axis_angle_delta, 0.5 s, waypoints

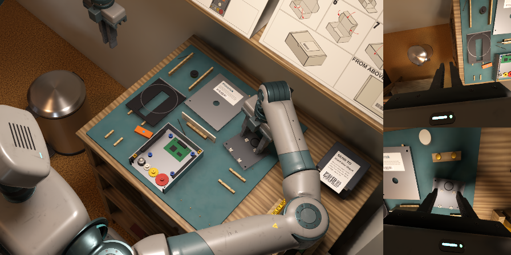R 652 -197 43, -4 8 -100, -21 -98 -7, 61. L 558 299 186, 0 0 -100, 1 -100 0, 17. Base. Camera -27 -510 1331, 40 32 -86, 67 -74 3

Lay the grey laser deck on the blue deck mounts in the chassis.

right position: -0.2 -0.1 -0.8; rotation: -0.02 -0.65 0.76 0.7
left position: 0.0 0.0 0.0
base: 0.0 0.0 0.0
